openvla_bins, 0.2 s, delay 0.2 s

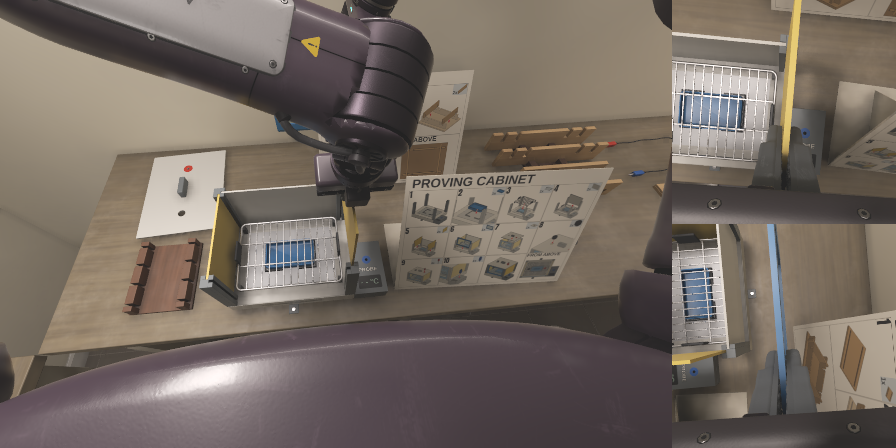R 8 -272 506, -36 46 81, -9 -88 46, 4. L 23 -54 482, -4 19 98, 99 -9 5, 3. Base. Head -6 60. Camera 687, 0 -49 -87

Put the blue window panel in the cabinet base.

128 128 128 128 128 128 0 128 142 151 128 128 128 1 128 128 128 128 128
